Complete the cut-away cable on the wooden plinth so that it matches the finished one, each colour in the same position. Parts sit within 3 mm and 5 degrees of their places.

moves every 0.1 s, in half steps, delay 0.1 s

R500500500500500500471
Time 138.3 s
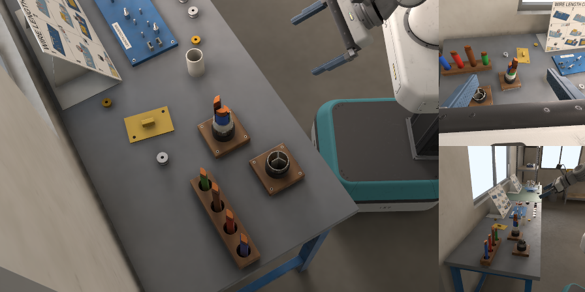C566 R539723407418555485470480593110e641633464

R496504503502500498500
R489512511502500496500
R473528525505502491500
R459546539510502483500
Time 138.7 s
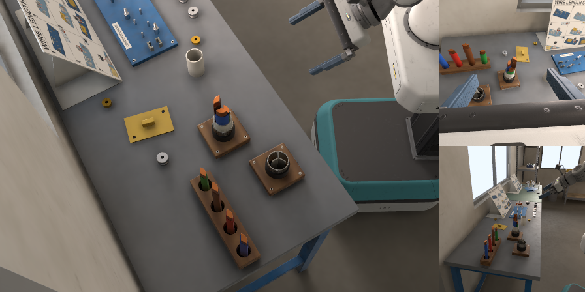C566 R537726409420558487469479593105e639633462

R445560552513502477500
R436570561511500475500
R434574564507498475500
R434574564505496476500
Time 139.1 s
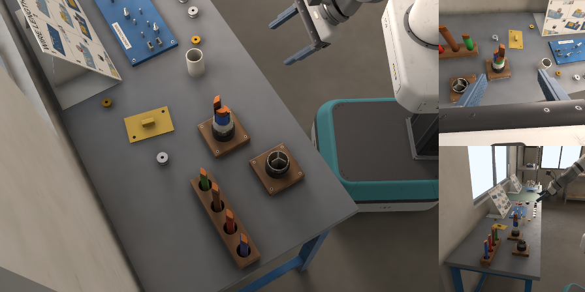C566 R526738419430570491466478591081e630633455

R434572564503494478500
R434570564498492480500
R441564557496490483500
R450552548495490489500
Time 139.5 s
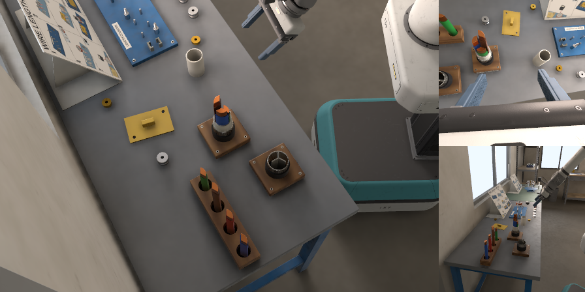C566 R513753432442581488458483589081e609636451

R457542539495490493500
R453544541493490495500
R442554549488486497500
R432564558486482498500
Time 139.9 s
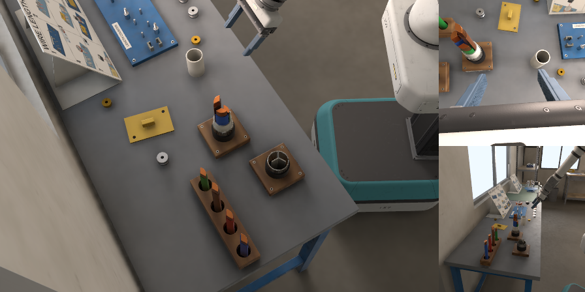C566 R503763441448583480451490586081e593641455

R430566560486480502500
R431566558485480506500
R431568556485480510500
R434570548486482512500
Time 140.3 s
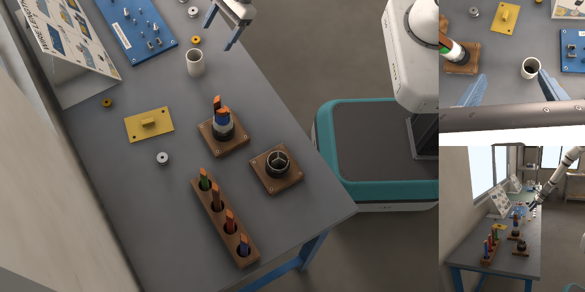C566 R488777453451579464438498579081e573654465

R444568533488488513500
R458558517491492509500
R473544503495496505500
R486526498
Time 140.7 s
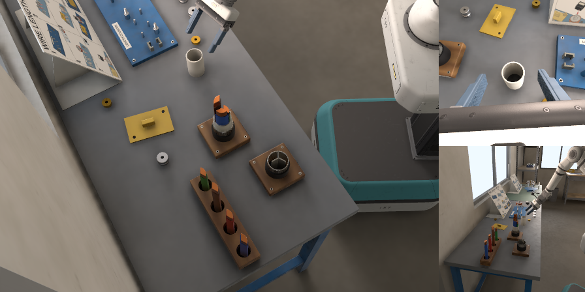C566 R478790460450573453432500573081e558670475

R497510496
hold
hold
hold
R498506498
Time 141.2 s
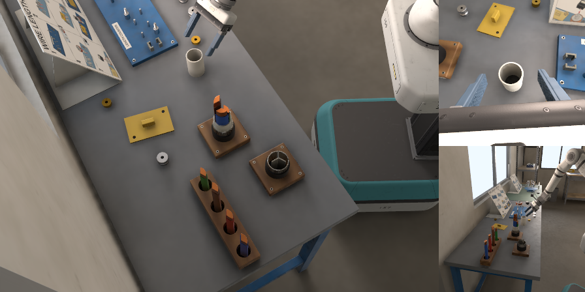C566 R477793459449572453432500573081e555673475

R495514493
R491526489
R488536484
R488538484
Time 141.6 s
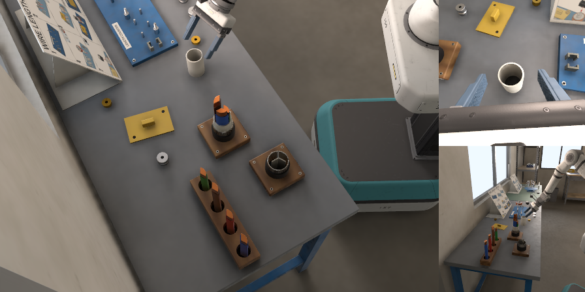C566 R476796458449572453432500573081e554675475

R488536486
R493526491
R495516495
hold
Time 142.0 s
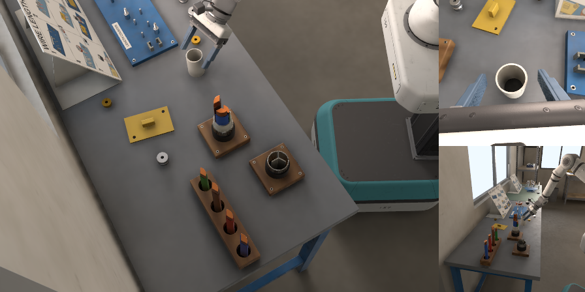C566 R473803455449572453432500573081e549681473

R500502500
hold
hold
R500500500500500500460
R500500500500500500460
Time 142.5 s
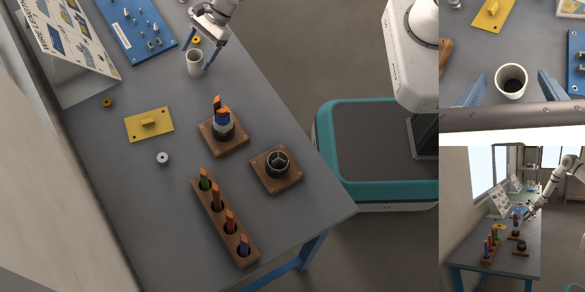C566 R473804455449572453432500573081e549682473

R500498500500500500460
R500498500500500500460
R500500500500500500460
R500500500500500500460
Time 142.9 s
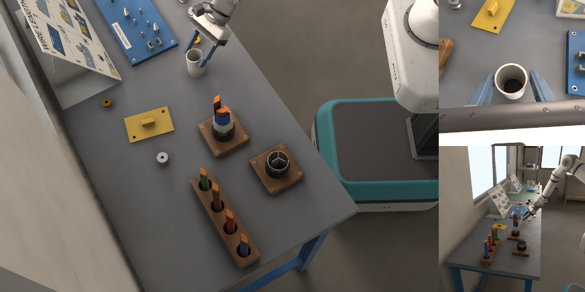C566 R473804455449572453432500573051e549682473

R500500500500500500460
R500500500500500500490
R500498500500500500490
R500490500500500500490
R500480500
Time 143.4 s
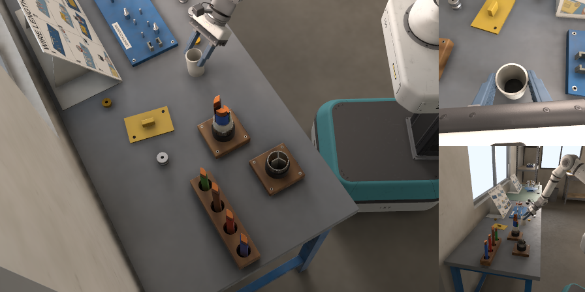C566 R473804455449572453432500573048e549682473

R502460498
R504444497
R512436485500494498500
R524442471502486498500
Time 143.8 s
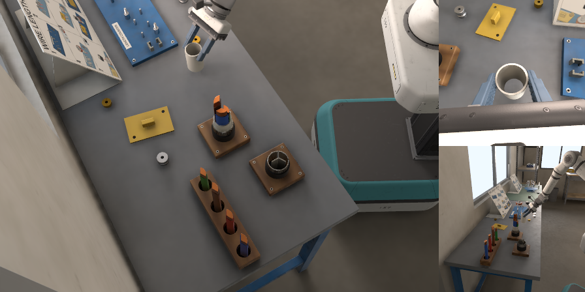C566 R473795454449572453432500573048e552677473

R541450447502478498500
R555456428500470498500
R566462417500466498500
R571466414500464498500
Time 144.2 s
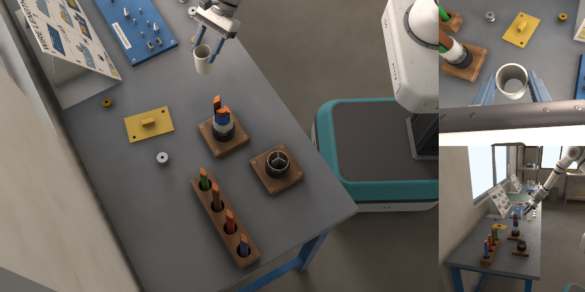C566 R482785443459574446420500560048e559667468

R573468412498462498500
R573470412498462496500
R571474410498464496500
R571476410500464498500
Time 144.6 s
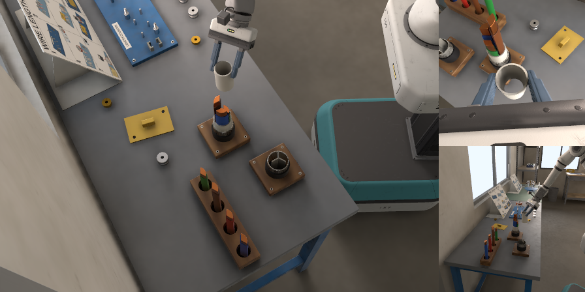C566 R499778422478574437406502535048e566659458

R570478408500464500500
R568478407498466500500
R564482405498468500500
R562484405498468500500
